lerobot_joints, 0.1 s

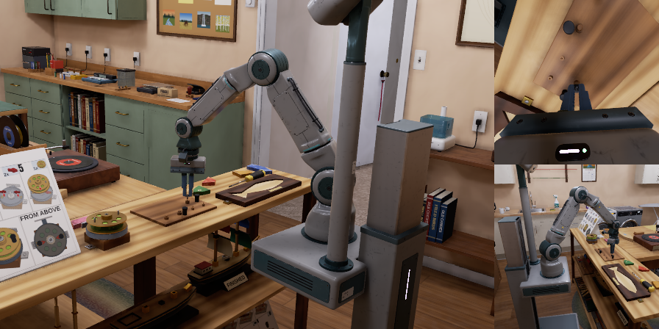R joints -25 29 -9 105 6 45 59, 531 156 50, 1 0 -100, 71 71 1, 8. Torso joints 485. Base. Camera -832 1265 658, 67 -68 -28, -70 -71 4
{"j1.pos": -25.3, "j2.pos": 29.1, "j3.pos": -8.8, "j4.pos": 105.3, "j5.pos": 5.8, "j6.pos": 45.4, "j7.pos": 58.6, "grip.pos": 7, "t1.pos": 484.8, "forward.pos": 0.0, "left.pos": 0.0, "turn_left.pos": 0.0}

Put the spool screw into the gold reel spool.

{"j1.pos": -25.9, "j2.pos": 27.7, "j3.pos": -7.4, "j4.pos": 103.8, "j5.pos": 4.1, "j6.pos": 48.6, "j7.pos": 55.2, "grip.pos": 6, "t1.pos": 484.7, "forward.pos": 0.0, "left.pos": 0.0, "turn_left.pos": 0.0}
